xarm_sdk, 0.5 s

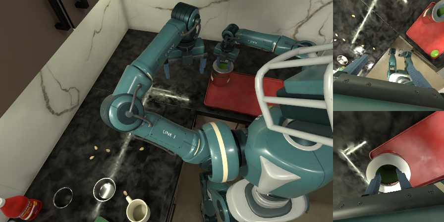R 580 3 118, 0 0 -100, -66 -76 0, 44. L 326 260 394, 0 0 -100, 0 -100 0, 110. Base. Camera -166 356 927, 54 -2 -84, -14 -99 -7
right.set_servo_cartesian([580.4, 3.2, 118.1, -179.8, 0.0, -40.9])
right.set_gripper_position(338)
left.set_servo_cartesian([326.2, 259.7, 394.2, -180.0, 0.0, 0.0])
left.set_gripper_position(850)
base.move(0.0, 0.0, 0.0)

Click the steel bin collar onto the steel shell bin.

right.set_servo_cartesian([580.6, 3.3, 103.0, -179.7, -0.2, -40.9])
right.set_gripper_position(404)
left.set_servo_cartesian([326.1, 259.4, 394.3, -180.0, 0.0, 0.0])
